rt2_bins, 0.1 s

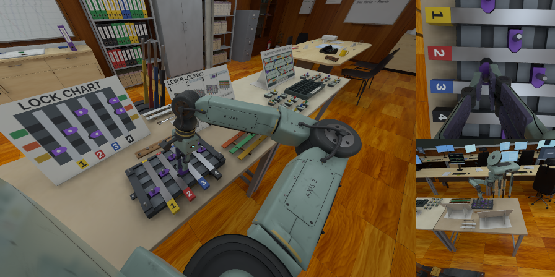R 475 263 75, -19 6 -98, 38 93 -2, 10. Base. Camera 230 37 515, 65 32 -68, 44 -90 0

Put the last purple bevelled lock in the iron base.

0 128 128 126 124 129 128 255 128 128 128
